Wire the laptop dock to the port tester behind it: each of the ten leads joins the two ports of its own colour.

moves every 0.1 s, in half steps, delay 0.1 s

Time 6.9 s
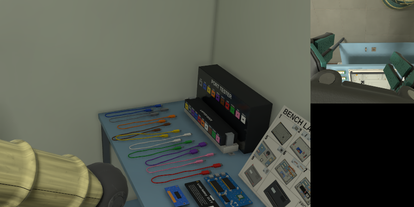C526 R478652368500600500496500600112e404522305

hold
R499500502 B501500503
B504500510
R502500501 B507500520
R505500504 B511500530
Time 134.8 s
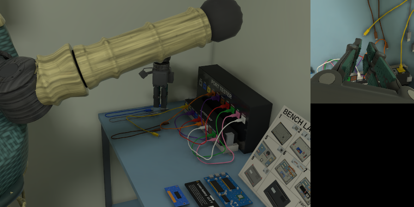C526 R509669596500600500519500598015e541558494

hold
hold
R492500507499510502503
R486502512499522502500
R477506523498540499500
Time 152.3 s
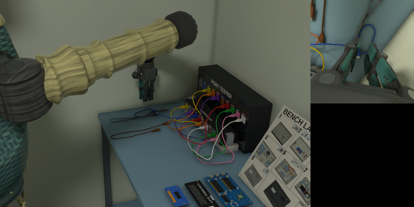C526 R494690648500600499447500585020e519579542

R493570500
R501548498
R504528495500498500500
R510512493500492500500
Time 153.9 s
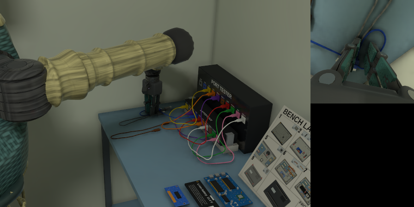C526 R502706650500600499429501571020e518593546

hold
hold
R498498499497498498500
R500494497491496496500
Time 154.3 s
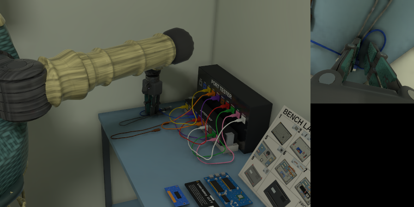C526 R502706650500600499429501570020e518593545

R501494496489496494500
R504494495489498494500
R510496500
R517498508
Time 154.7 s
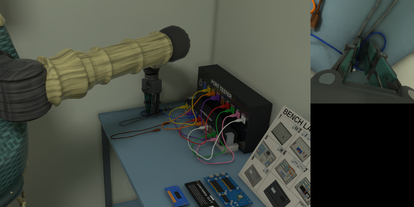C526 R503705650504600491428509568020e515592548

R519502515
R517502518
R512502514506498502500
R507506508509498504500
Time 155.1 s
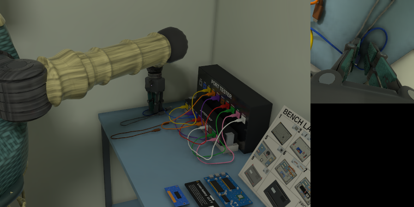C526 R507705653504600491428508568020e513594550

R504506501511500506500
R503508500512500504500
R503510500508500503500
hold
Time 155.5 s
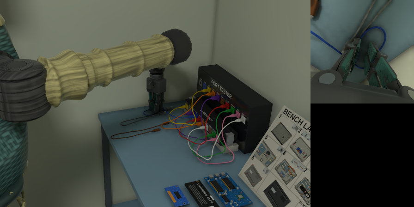C526 R507705653500600499427501568020e516595547

hold
R502508501503500500500
hold
hold
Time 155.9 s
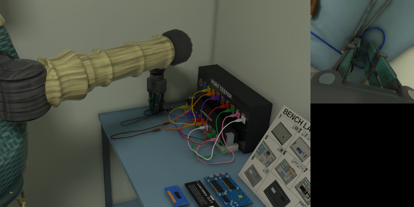C526 R507705653500600499427501569020e517595546

R500496500
R501484498
R501458496500502500500
R504436495500506500500e510456487
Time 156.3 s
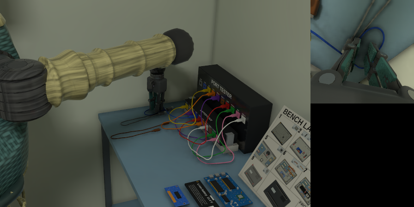C526 R508703653500600500427500569020e518594546

R519430495500516500500e511454486
R538434494500528500500e515462481
R546446492499532502500e514468478
R545456494499532502500
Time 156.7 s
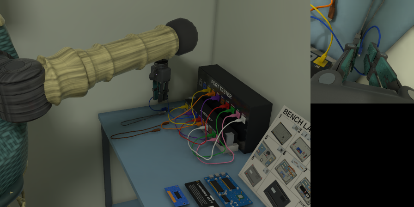C526 R513688652500600500438500579020e520585542

R531468496500524500500
R517482498500514500500
R508492499
hold
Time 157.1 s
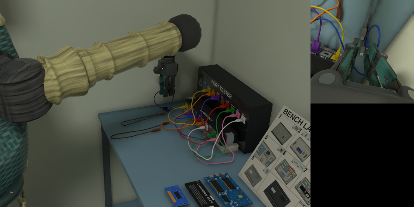C526 R519683651499600500451500587020e522581539

hold
hold
R492506507500500500522
R488512516
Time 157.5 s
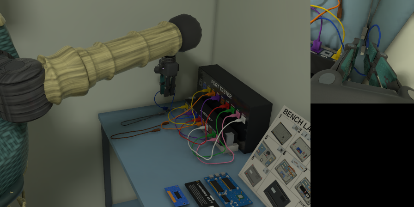C526 R519683651499600500451500587020e522581539

R481522525500502500500
R476530532
R476534532501502498500
R478538526501502498500
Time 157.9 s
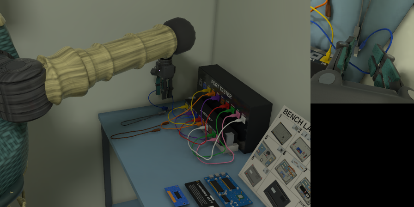C526 R515688656499600500452500588042e518585544

R481544518500502500500
R485544513500504500500
R488538509
R492526504
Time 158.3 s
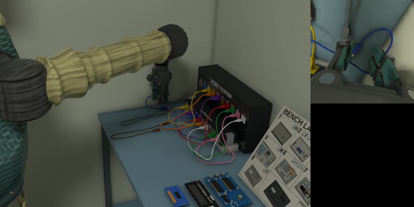C526 R512697660499600499454500589042e513591550

R496512502
hold
hold
hold
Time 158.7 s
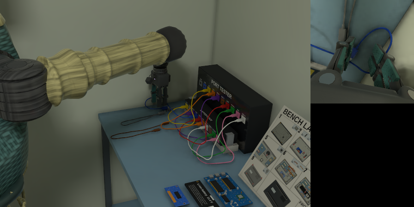C526 R511700661500600500454500589042e512594551

hold
R500504497500508500500
R500508497500516500500
R501516496500518500500
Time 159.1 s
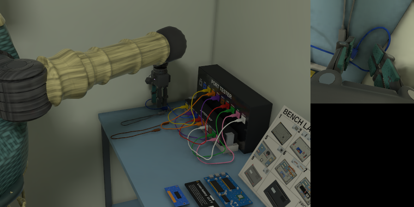C526 R511701660500600500458500591042e512594551

R500522497500518500500
R500524497
R498520499
R500512500
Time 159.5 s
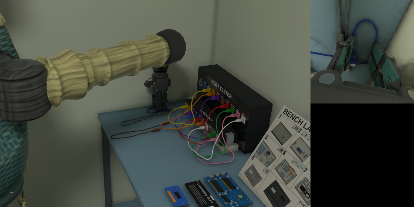C526 R511705660500600500467500594042e512596551

R497508500500500500500
hold
hold
R497502498499498504484
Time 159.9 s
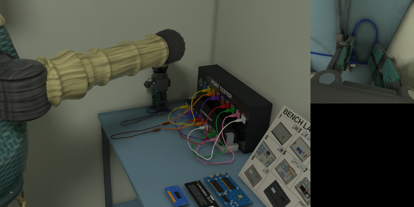C526 R511705660501600499467501594042e512596552

R495496494497498508500
R495494486498496509500
R495496481498494509500
R495500481498494506500
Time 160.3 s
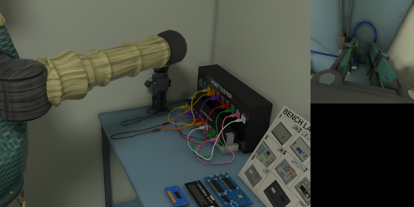C526 R510704658496600498465501594026e513597551

R495508486499494504500
R502510491
R509508494499498502500
R514504498500496500500
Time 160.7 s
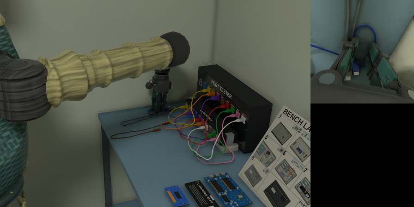C526 R510706655493600497462500592026e515597548

R515502504501494498500
R515502507501494496500
R512502507502494494500
R506502505503496492500
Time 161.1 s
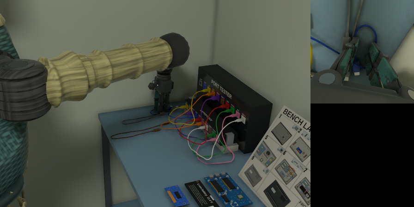C526 R513706656495600497458501591026e515598549

R502504501505500494500
R500504500504500495500
hold
hold
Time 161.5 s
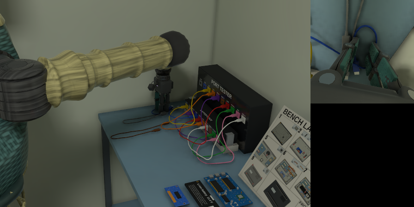C526 R514706656500600500457500590026e515597548

hold
R498494499500500500504
R494484501500498500500
R488484509500492500500
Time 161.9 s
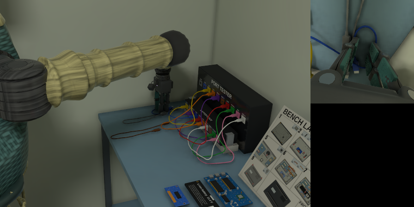C526 R514705656500600499457500590030e515596548

R481490518500488500500
R480502520500488500500
R484510518500488500500
R490516510
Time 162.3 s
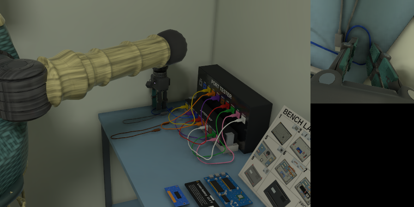C526 R510704659500600499450500587030e513596550

R496518502
hold
hold
hold
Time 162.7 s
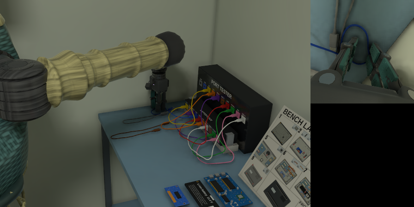C526 R510706660500600500448500586030e511598552

hold
R500508487
R500506477497500500500
R501500476
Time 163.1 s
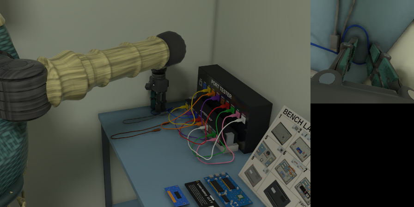C526 R510706659500600500448500586031e512598551

R498494483497498500500
R493492502497496500500
R489496517499494502500
R491508518500496500500
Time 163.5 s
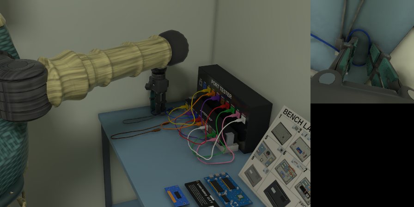C526 R509705658499600499447501584030e514596550

R497516508
R499512502
hold
hold
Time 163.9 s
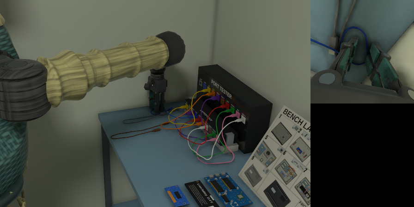C526 R508707660500600500445500584030e512598552

R500502497497498500511
R499498494497496500500
R496500495500494500500
R495502496500494500500
